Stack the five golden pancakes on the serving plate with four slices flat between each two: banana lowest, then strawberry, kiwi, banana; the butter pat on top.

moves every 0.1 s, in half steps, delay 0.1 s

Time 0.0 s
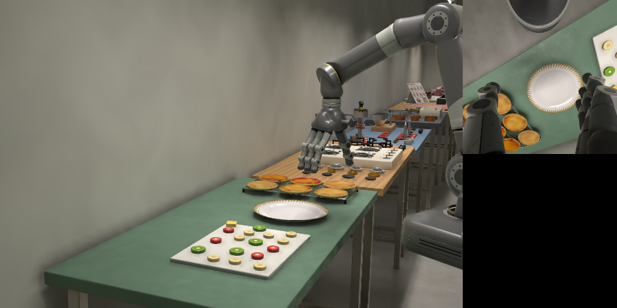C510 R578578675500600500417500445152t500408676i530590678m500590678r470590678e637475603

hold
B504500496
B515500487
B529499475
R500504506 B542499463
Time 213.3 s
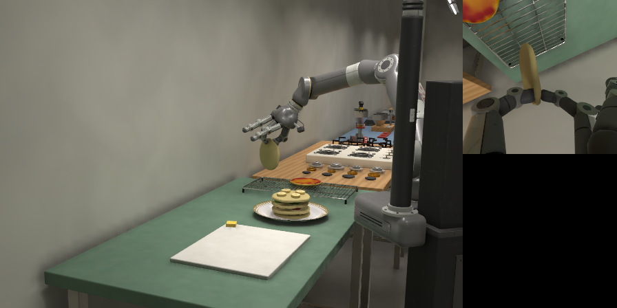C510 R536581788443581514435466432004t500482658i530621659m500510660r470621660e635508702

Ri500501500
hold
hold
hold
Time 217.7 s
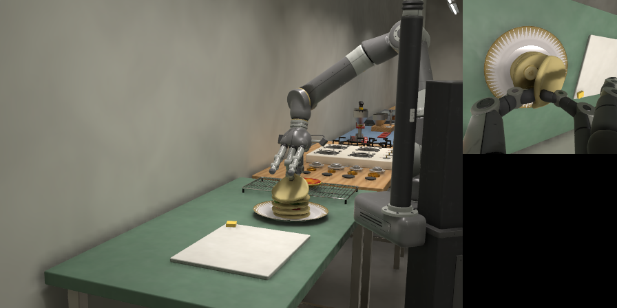C510 R551598690486594468461465415004t500482658i530621660m500510660r470621661e635483672

R509516516t500498500i500504497m500503500
R507506510t500493500i500504496m500511500r500504496
R505500509t500489501m500516500
R505496509r500503497
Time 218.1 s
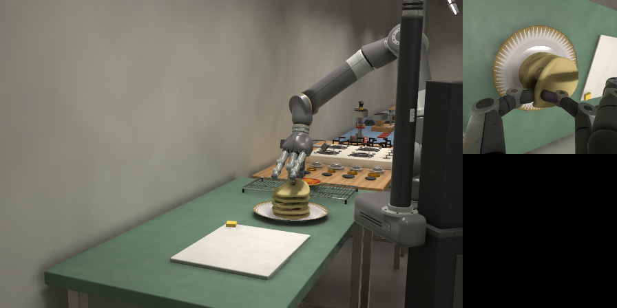C510 R553601694486594469461466414019t500477658i530624658m500519660r470620661e636484674

R504496507t500494500
R504496507
R503492510r500503497
R505488511r500503497
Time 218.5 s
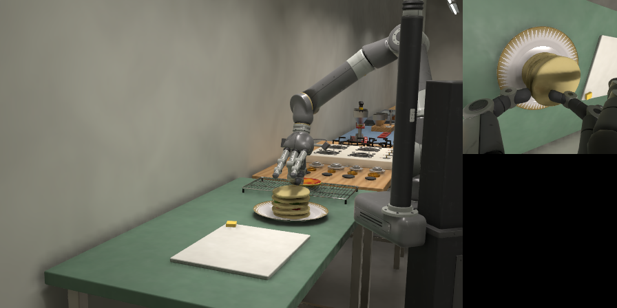C510 R554600696486594469461466414032t500471658i530625657m500526660r470619662e636484674

R506478515r500503497
R509472516r500503497
R508476514
R505484511r500505496
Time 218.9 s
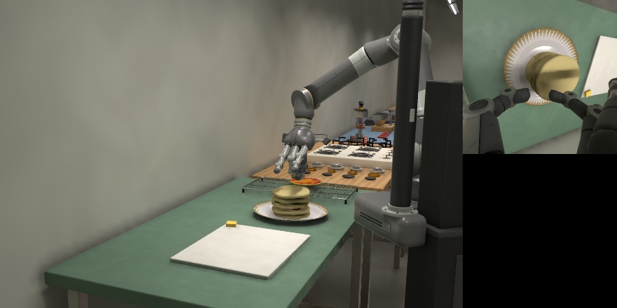C510 R555595699486594469461466414032t500471658i530625657m500526660r470616664e637483672

R502492506
Rr500506495
Rr500505496
Rr500504496
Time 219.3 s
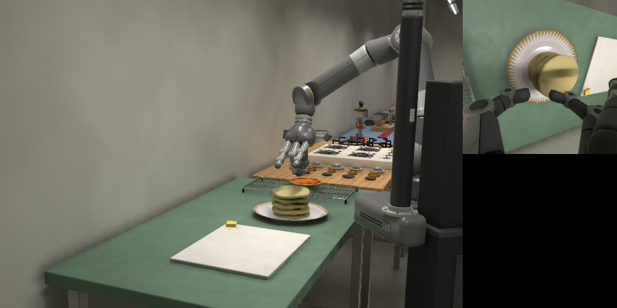C510 R556594700486594469461466414032t500471658i530625657m500526660r470621660e638483672

R500498500
R499490498502504499500
R497480497502510499500
R487476485504518499500
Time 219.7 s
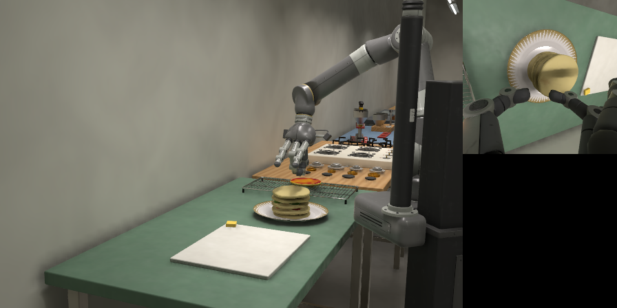C510 R555592700485594470458467416032t500471658i530625657m500526660r470624657e637481670

R473478472505526496500
R456490456507532494500
R445504445509534493500
R439514438509536493500
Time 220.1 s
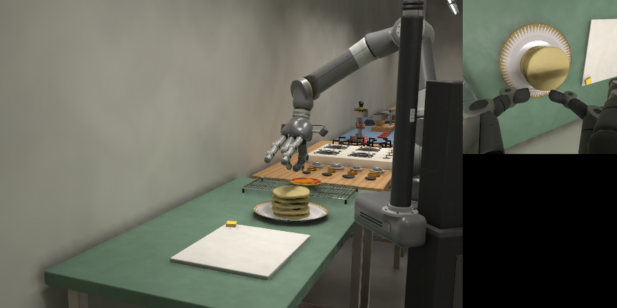C510 R547590691483596479438473426032t500471658i530625657m500526660r470624657e632477659

R434518438507536496500
R434522438507536496500
R434522436505536495500
R433520434504534493500
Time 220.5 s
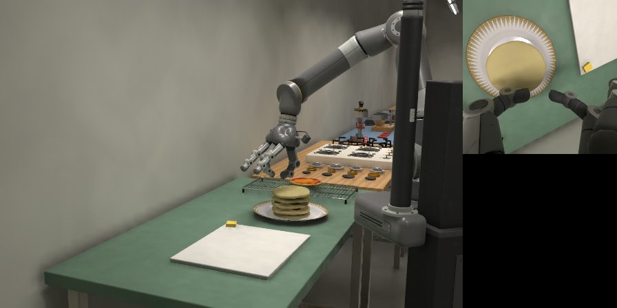C510 R534594679483598488420479443032t500471658i530625657m500526660r470624657e623476655

R434520436504534493500
R434520436504536493500
R432522436504536493500
R432524438504536493500
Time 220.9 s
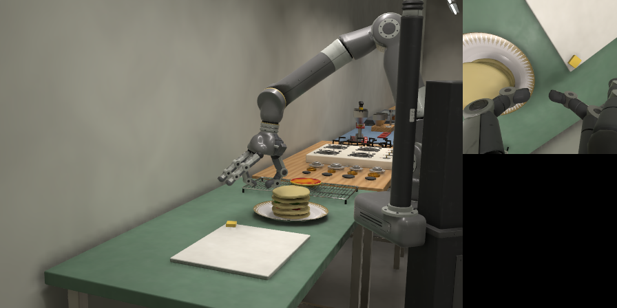C510 R519598664488599495407487466032t500471658i530625657m500526660r470624657e610480656

R437526441502536493500
R445530447502534493500
R454536455502530493500
R460544463500528494500
